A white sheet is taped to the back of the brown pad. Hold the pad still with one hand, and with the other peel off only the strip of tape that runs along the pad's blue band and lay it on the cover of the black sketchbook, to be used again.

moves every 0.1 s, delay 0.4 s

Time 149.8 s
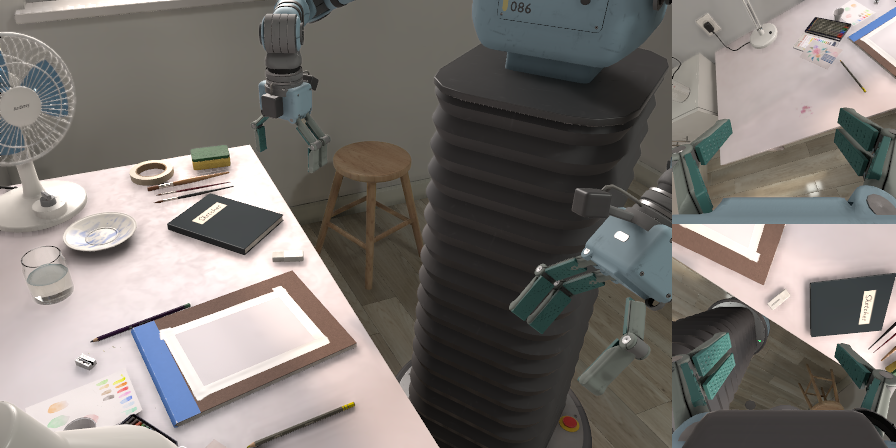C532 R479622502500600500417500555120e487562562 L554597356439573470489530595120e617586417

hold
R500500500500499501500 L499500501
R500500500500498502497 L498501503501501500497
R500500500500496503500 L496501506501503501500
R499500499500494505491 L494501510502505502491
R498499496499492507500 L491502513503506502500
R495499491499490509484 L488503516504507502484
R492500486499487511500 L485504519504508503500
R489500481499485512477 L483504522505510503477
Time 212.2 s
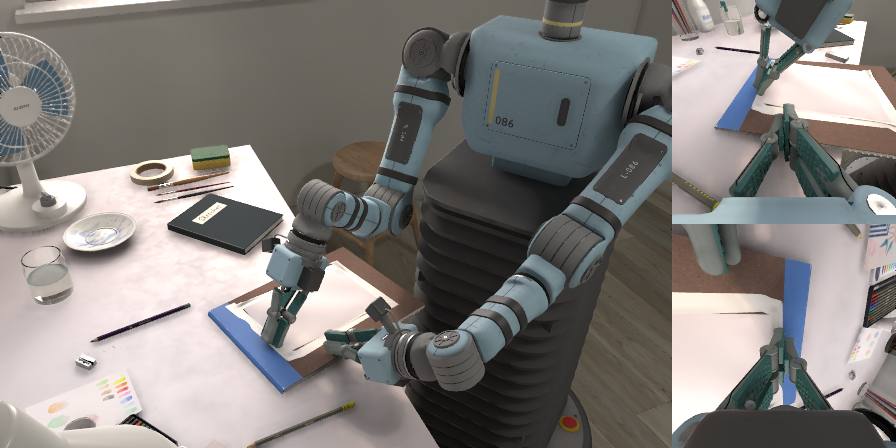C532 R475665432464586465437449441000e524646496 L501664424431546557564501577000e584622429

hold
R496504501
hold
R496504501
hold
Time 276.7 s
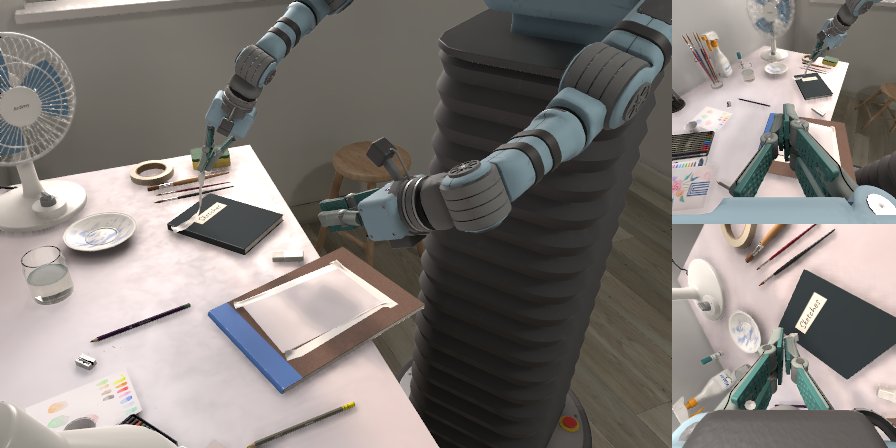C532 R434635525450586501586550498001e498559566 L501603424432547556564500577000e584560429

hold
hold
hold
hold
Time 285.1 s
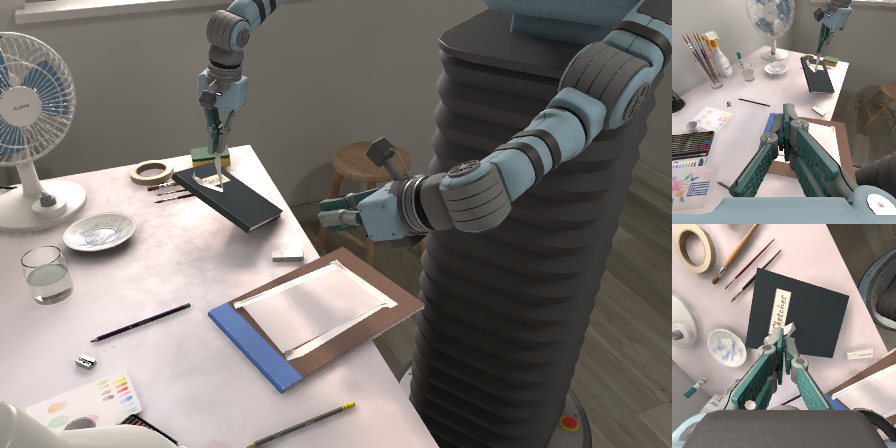C532 R441625526480598505595521477001e488545565 L501604424432547556564500577000e584560429

R501505499500500501500
R501506499
R501508499500499502500
R501509499
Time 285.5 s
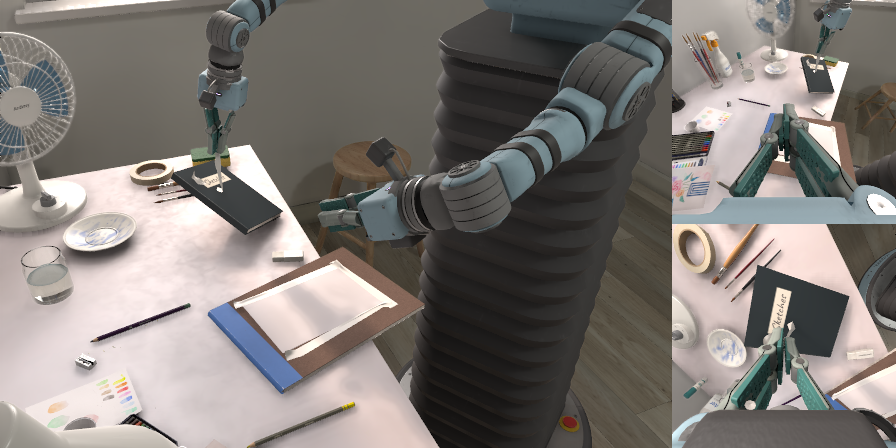C532 R441626526480598505595521477001e488546565 L501603424432547556564500577000e584560429

R501510499
R501511499501500501500
R501512499501499502500
R501511498
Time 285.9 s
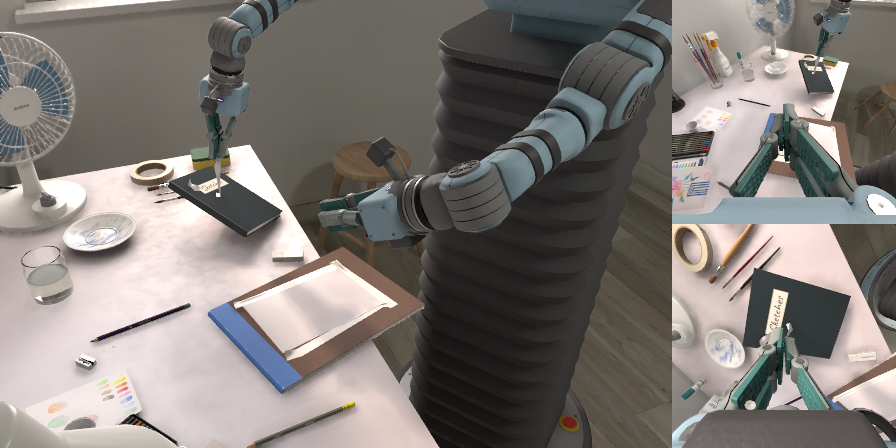C532 R441629526479598505595522478001e490549564 L501604424432547556564500577000e584560429

R501511498500499502500
R502511499
R502511499500499502500
R501510499
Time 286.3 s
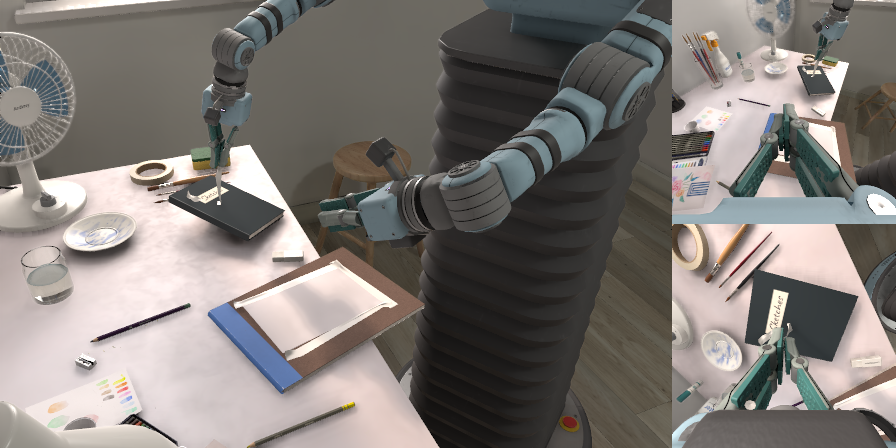C532 R441633525477597506595523479001e493556563 L501604424432547556564500577000e584560429

R501509499501500502500
R501507499
R501506499500500501500
R500504499
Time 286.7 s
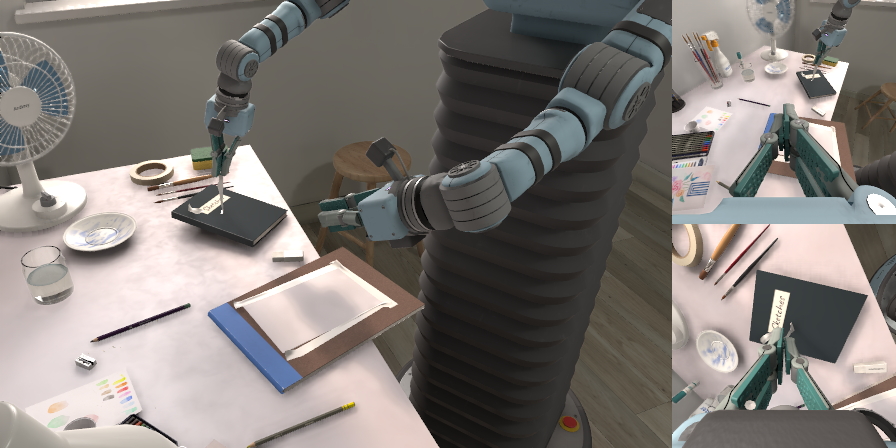C532 R442638525475597505595525480001e496561561 L501604424432547556564500577000e584560429

hold
R501501500
hold
hold
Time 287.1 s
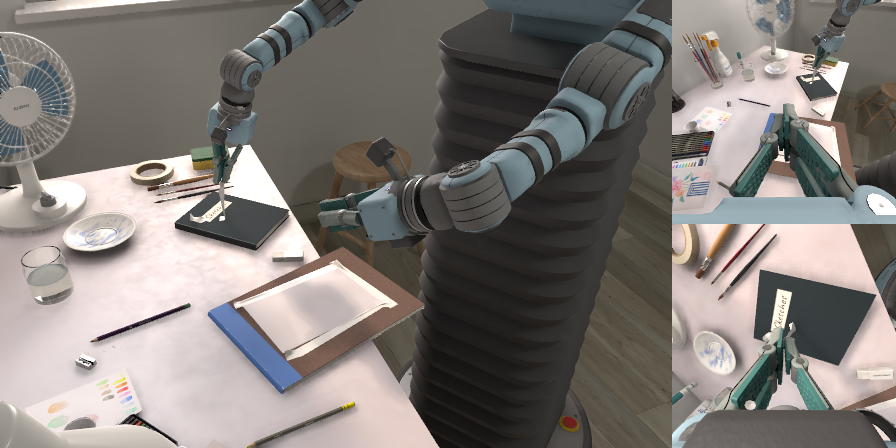C532 R442642524474596506594527480001e497564559 L501604424432547556564500577000e584560429

hold
hold
hold
hold
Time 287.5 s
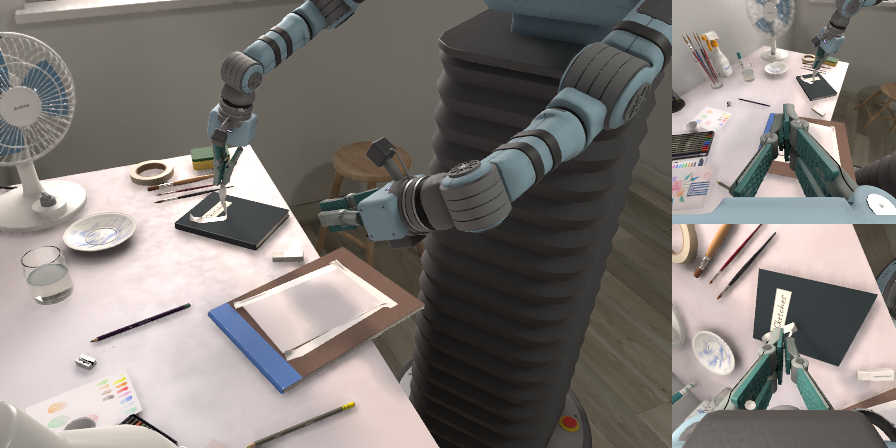C532 R442643524473596506594527480001e498565559 L501603424432547556564500577000e584560429

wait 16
R502500500500499501500
R506500500
R511500500500498502500
R515501501501497503500
R518503501501496504500
R520506500501496504500
R522508500500496504500
R523511501500496504500
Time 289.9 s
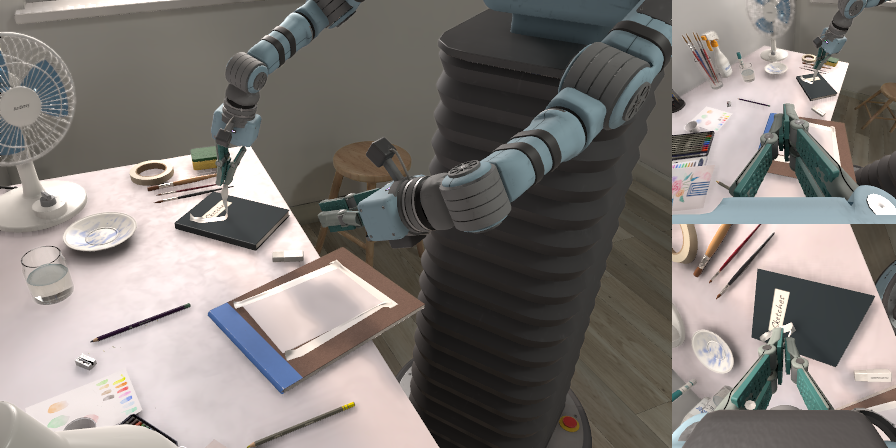C532 R444643524472596505594529482001e499564561 L501604424432547556564500577000e584560429

R523514501501495505500
R522517501501495505500
R519518501500495505500
R516520502500495505500
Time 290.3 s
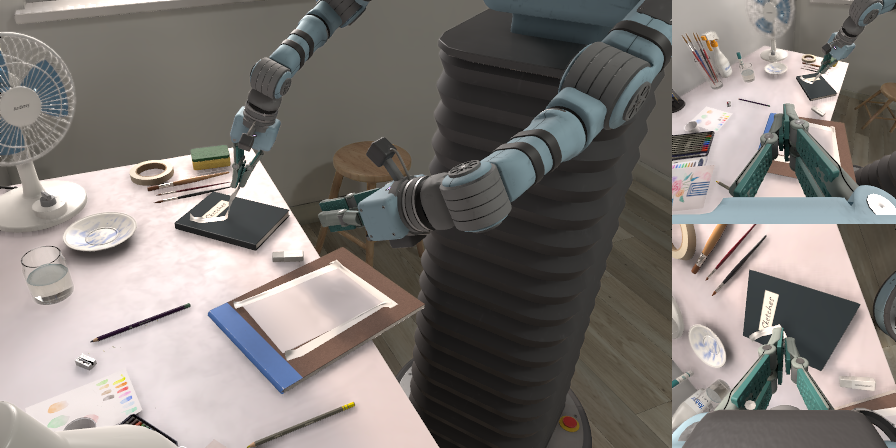C532 R452645524465594505593535488001e504565566 L501603424432547556564500577000e584560429

R513520501500495505500
R511520501500496505500
R508518501500496504500
R506516500500497503500
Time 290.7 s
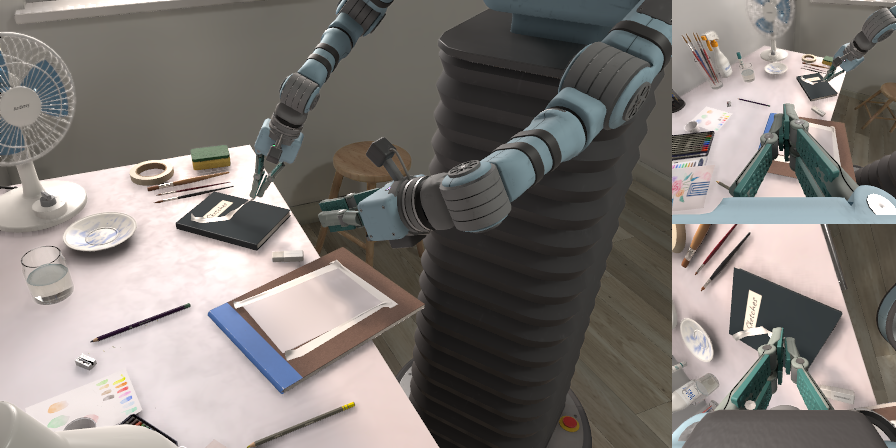C532 R461651525458591503591542494001e514571568 L501603424432547556564500577000e584560429

R504511500500498502500
R502507500500498502500
hold
hold
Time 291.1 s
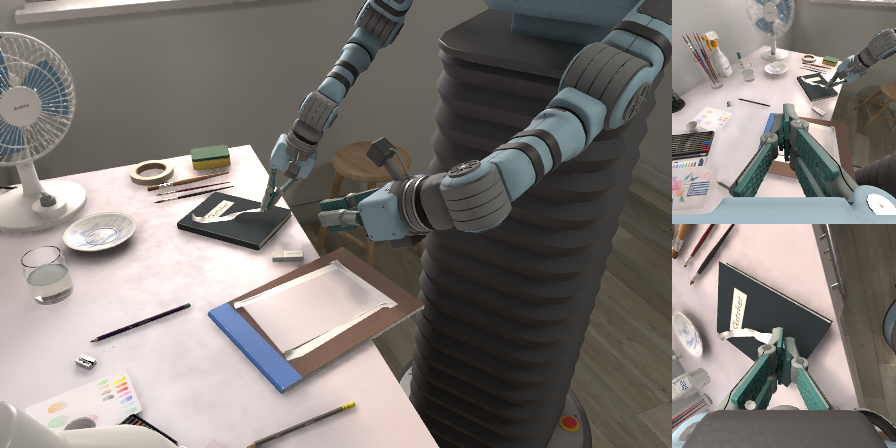C532 R465660526452588500588548500001e523576566 L501603424432547556564500577000e584560429

hold
hold
hold
hold
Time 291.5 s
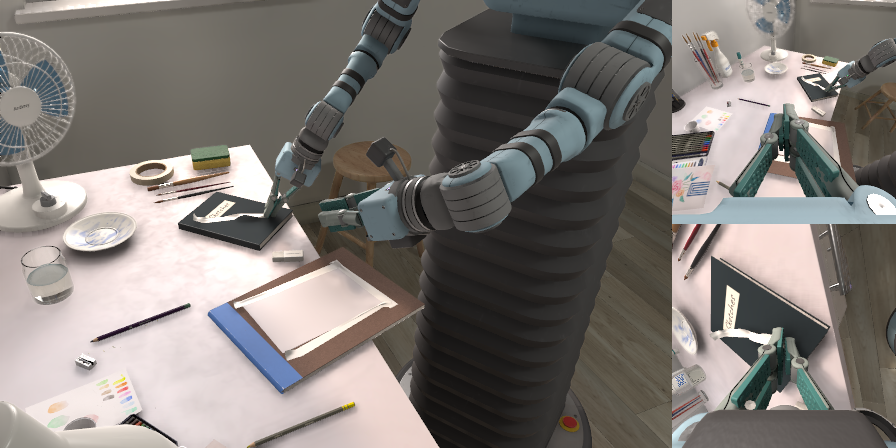C532 R466663526450586499586550503001e526578564 L501603424432547556564500577000e584560429

R500499500500500500511
R500498500500500500521
hold
R501499500
hold
R500499500
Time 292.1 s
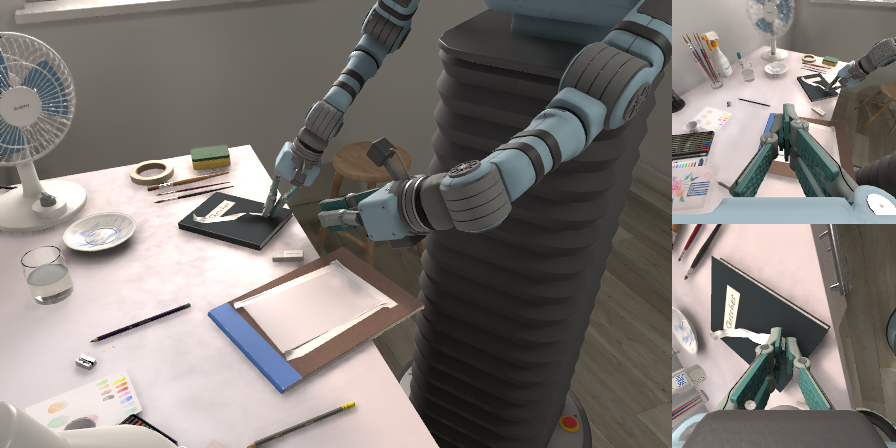C532 R466663526450587499586550502011e526578564 L501603424432547556564500577000e584560429

R500497500
R500495500
R500492500
R501491500
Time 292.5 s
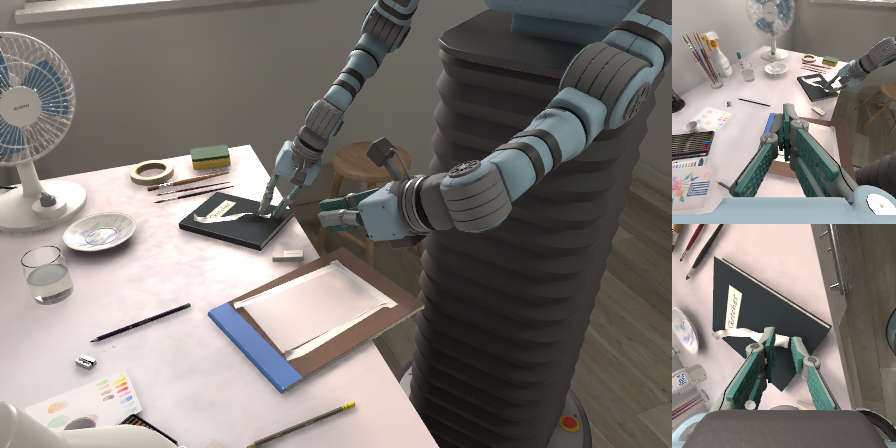C532 R466662526450586499586550502021e526578565 L501603424432547556564500577000e584560429

R501491500
R500494500
R499496500
hold
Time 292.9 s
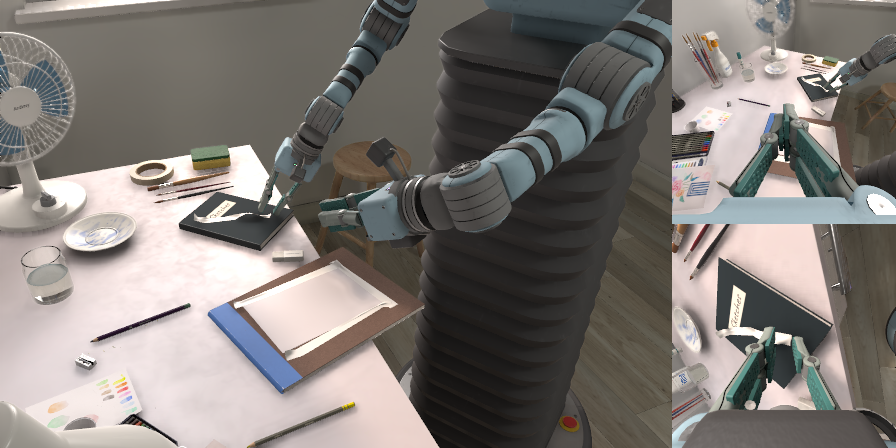C532 R466660526450587499586550503022e525577566 L501603424432547556564500577000e584560429

hold
hold
hold
hold
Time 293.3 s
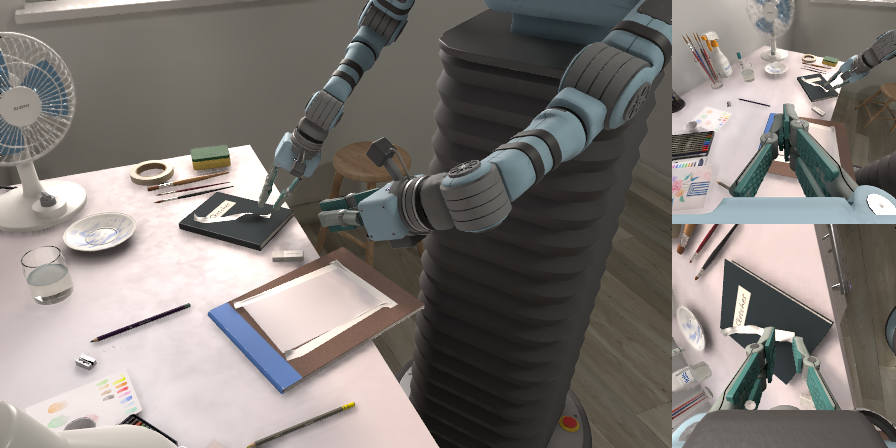C532 R466658526450587499587550502022e524575568 L501603424432547556564500577000e584560429

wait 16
R500500500500500500496
R495500501
R489500501500499500488
R482500501500498500500
R477500501500497500490
R476502501
R478504501500498500500
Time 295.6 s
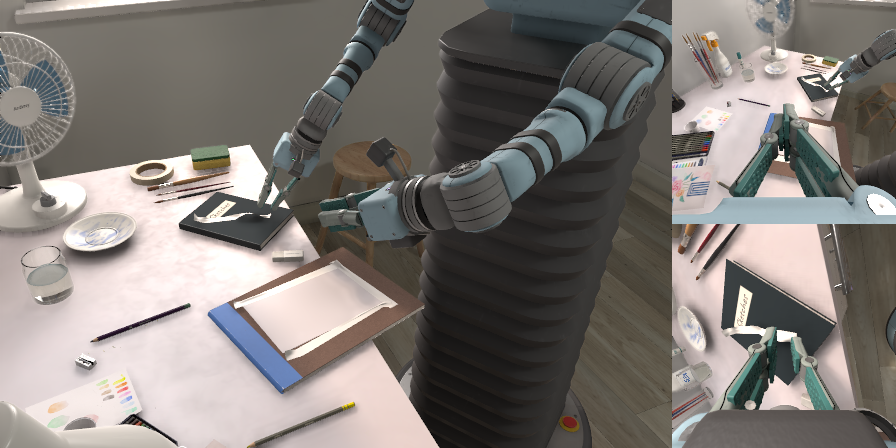C532 R464658526450586498586550503016e524575567 L501603424432547556564500577000e584560429

R485506501
R493508501500499500500
R498510500
R500510500
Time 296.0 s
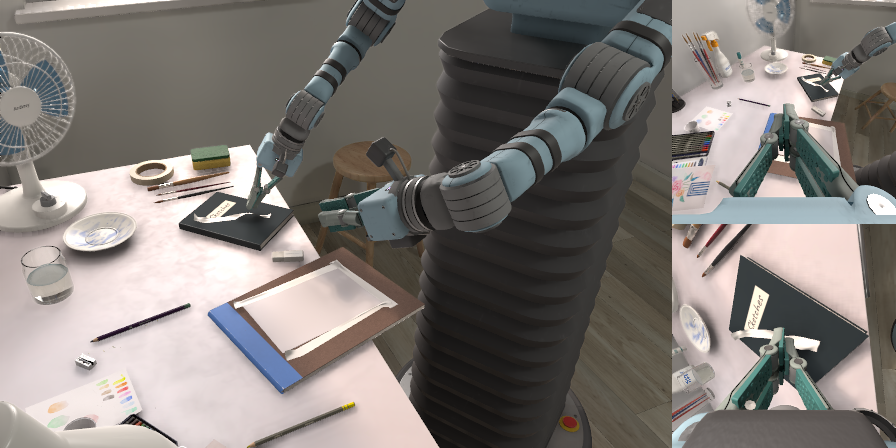C532 R455659526450587497587550505000e518575565 L501603424432547556564500577000e584560429

R501508500
R501506500
R500502500
R500498500
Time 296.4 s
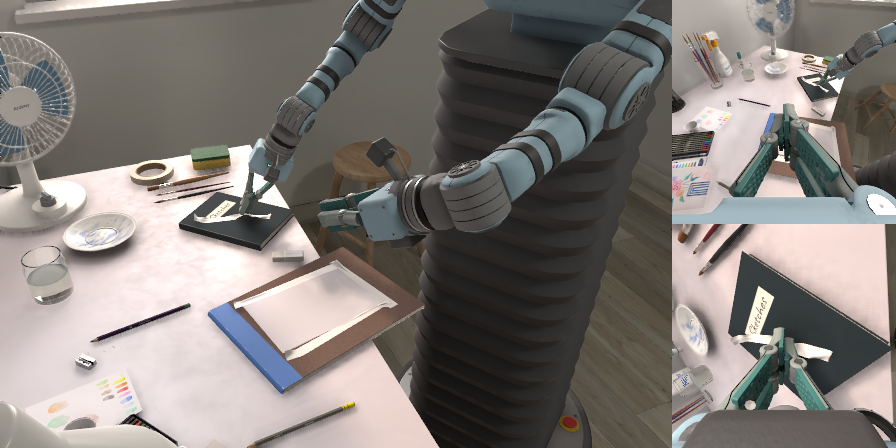C532 R452662526450587496587550507000e516576562 L501604424432547556564500577000e584560429

R498493500
R495488499
R486485497
R476485496
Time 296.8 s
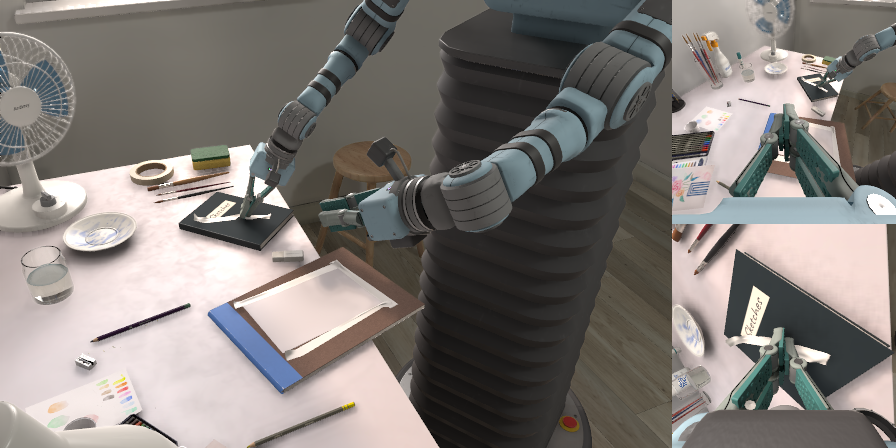C532 R452664526450587496586550507000e517578560 L501603424432547556564500577000e584560429

R466489494
R461494492
R461497492
R463498492
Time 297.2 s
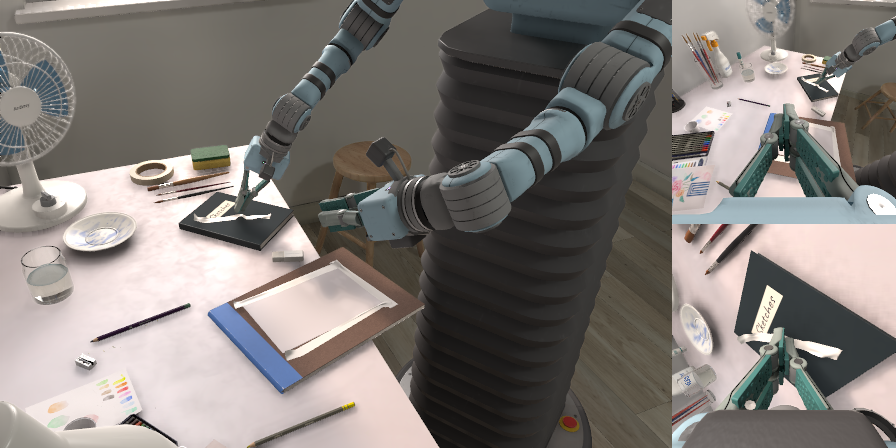C532 R448659525450587496586550507000e515576561 L501603424432547556564500577000e584560429

R471501494
R480504496
R490508498
R497511499
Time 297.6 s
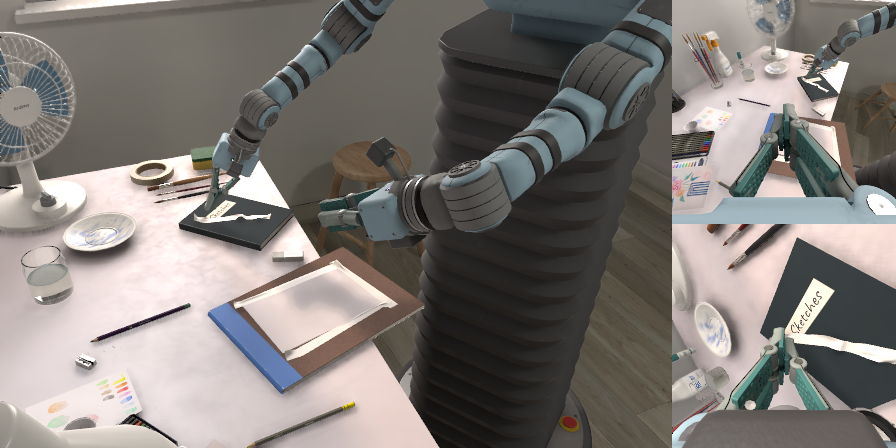C532 R433657522451587496587549506000e506575553 L501604424432547556564500577000e584560429

R500512500
R501512500
R501510500
R501507500
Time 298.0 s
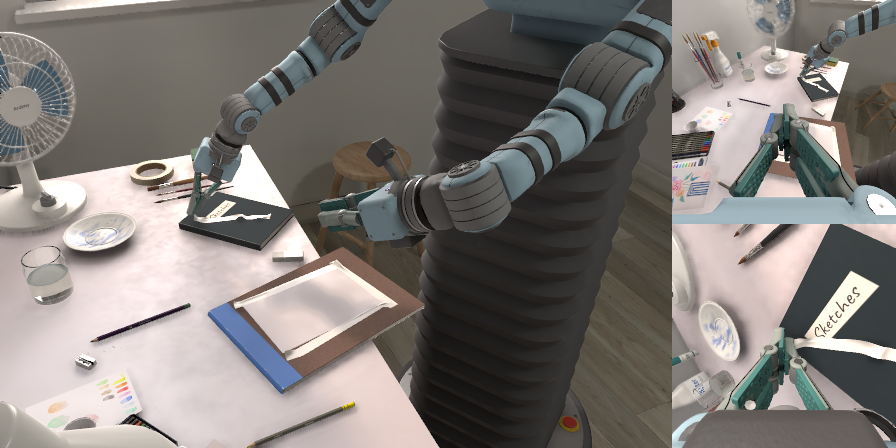C532 R426659521451587496587549506000e501576543 L501604424432547556564500577000e584560429

R501502500
R501498500
R500492500
R499485500
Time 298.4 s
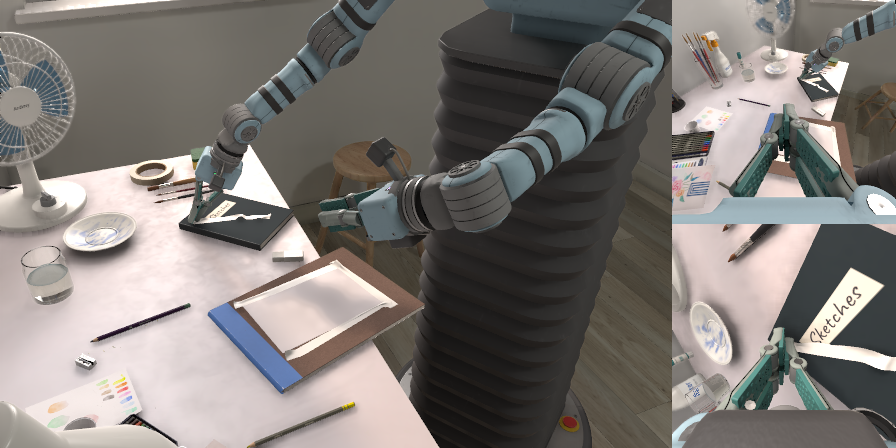C532 R426664521450587496586550507000e500577537 L501604424432547556564500577000e584560429

R500480500
R501479500
R500481500
R500487500
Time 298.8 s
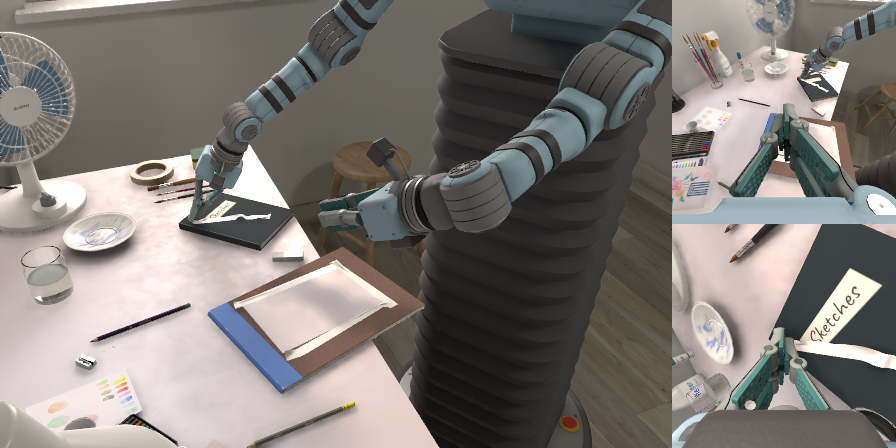C532 R426662521450587496586550507000e500577538 L501604424432547556564500577000e584560429

R500493500
hold
hold
R500500500
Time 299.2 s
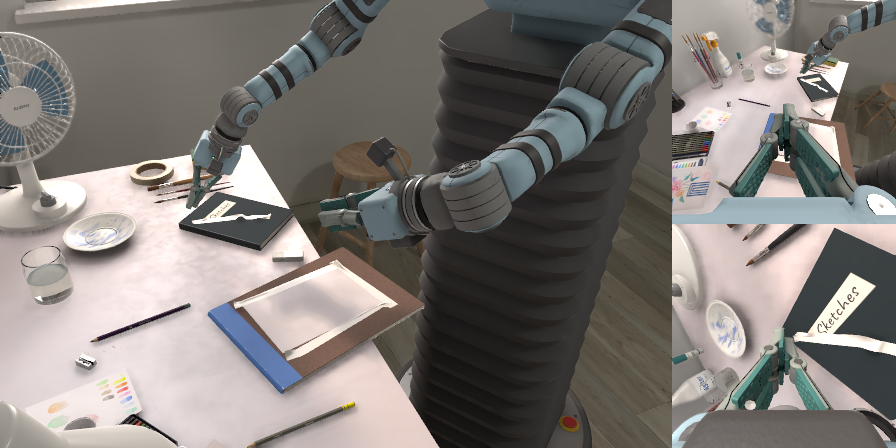C532 R426654521450587496586550507000e501574546 L501603424432547556564500577000e584560429

R500500500500499500500
R502499498501497501500
R503497495503494502500
R506494490505489504500
R509492485507484505500
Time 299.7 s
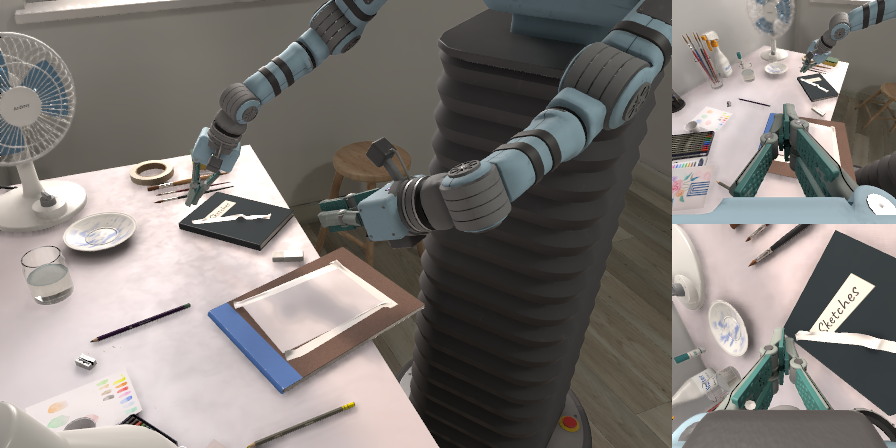C532 R426653521450587496586550507000e501574548 L501604424432547556564500577000e584560429

R512488480509480507500
R514485476511476508500
R517482472513471510500
R518479469515468511500
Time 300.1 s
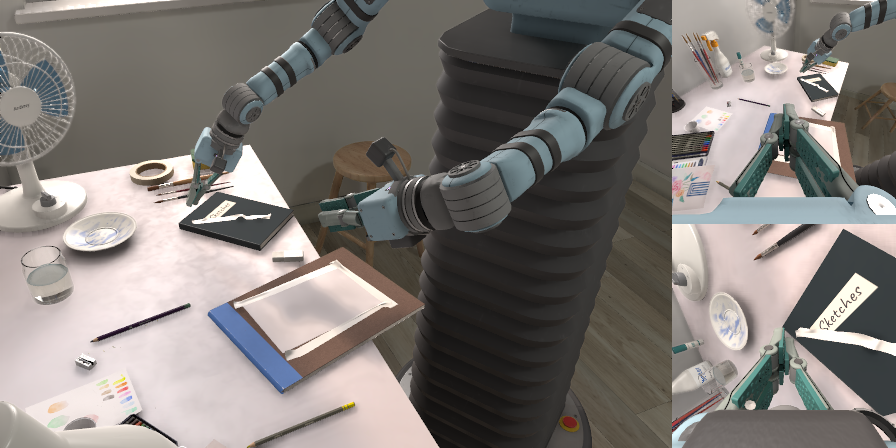C532 R427652519448585495584552516000e502574549 L501604424432547556564500577000e584560429

R520475466518465512500
R521473463520464513500
R523471461521462513500
R523469459522462513500
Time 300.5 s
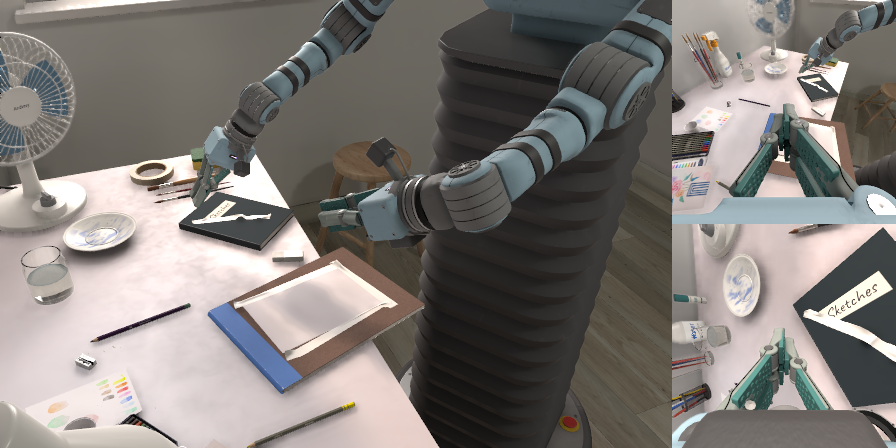C532 R433646510441580490567555549000e506575553 L501603424432547556564500577000e584560429

R524468459523461513500
R524468459523462512500
R524467459523461511500
R524467458524461511500
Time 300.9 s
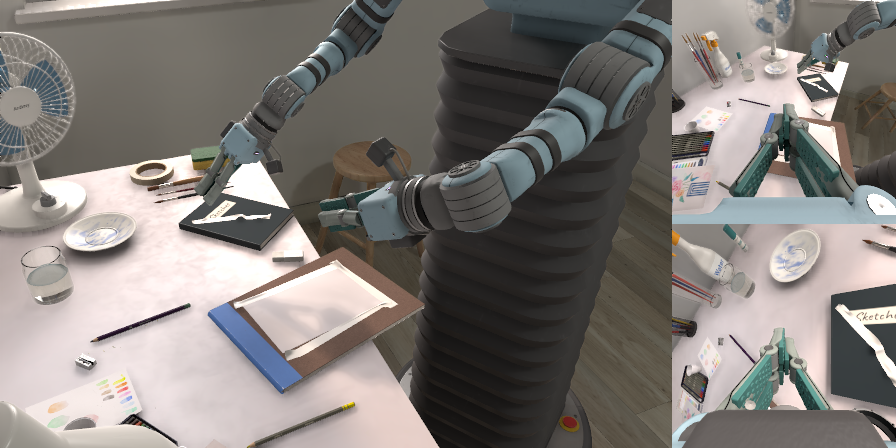C532 R441635495435573479523545586000e511577555 L501603424432547556564500577000e584560429

R523468460523463510500
R523468461523464509500
R522469463522465507500
R520472466520467506500
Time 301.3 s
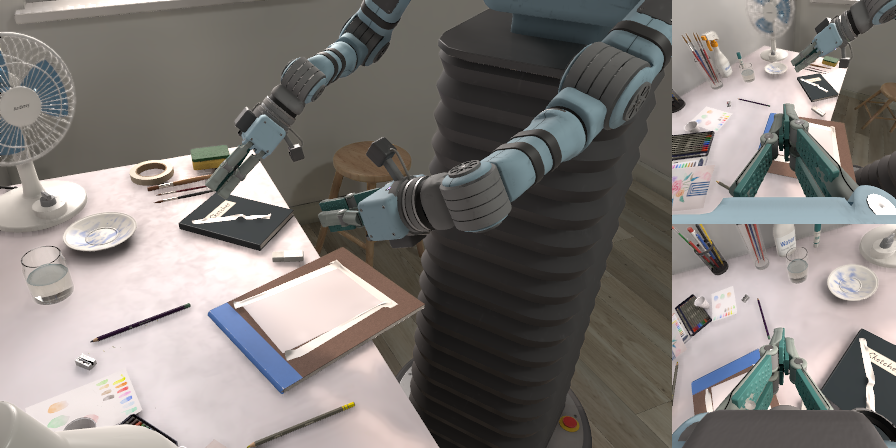C532 R451622479437571468468513594000e514581551 L501603424432547556564500577000e584560429

R518474469518470506500
R517476472516472506500
R514480477512477504500
R512484482510481503500
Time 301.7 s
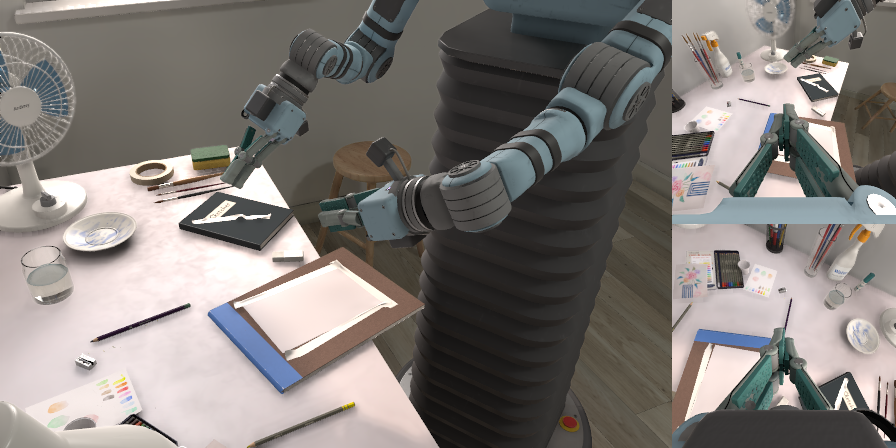C532 R461609464445574462427480566000e515585538 L501603424432547556564500577000e584560429

R508488487507486502500
R505493492504492501500
R502497496502496501500
hold
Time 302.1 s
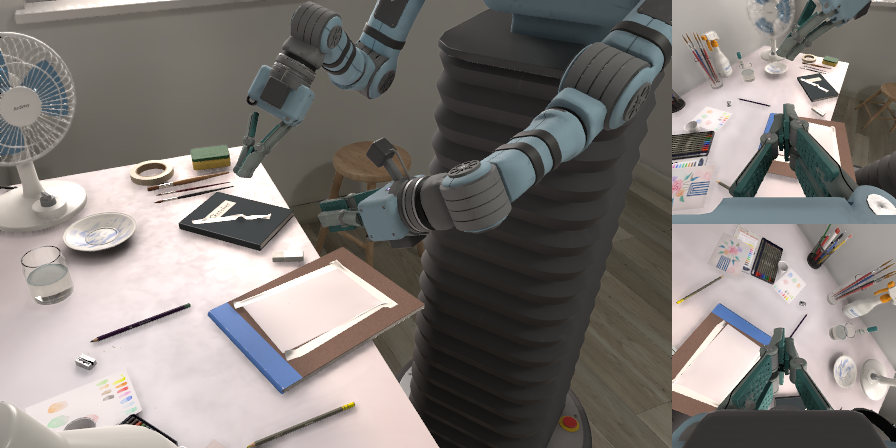C532 R468600453454579460412462528000e515587522 L501604424432547556564500577000e584560429

hold
hold
hold
hold
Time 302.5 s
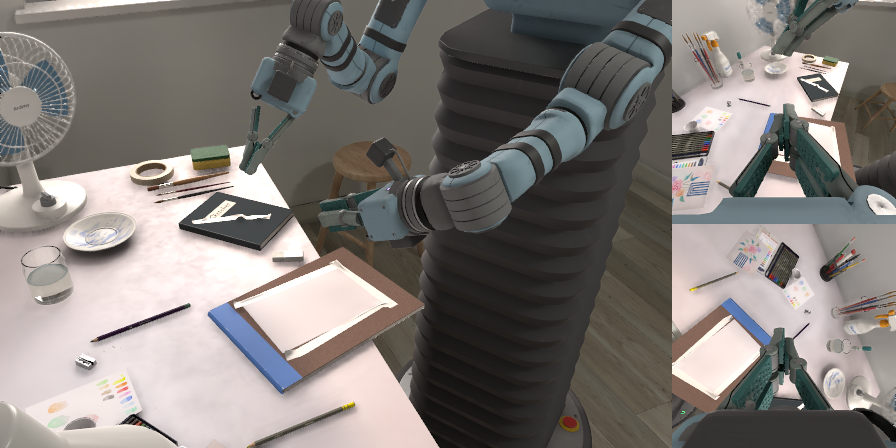C532 R470596449457581460410458512000e515586515 L501604424432547556564500577000e584560429

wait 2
R501502500 L501503500
R501507500e500506499 L501507501e500507500
R500512500e500513499 L500512500e500514501
R500518500e498519499 L500518500e500521501
R500521500e499522499 L499521499e499521499
R500525500e501523500 L499525500e499519498
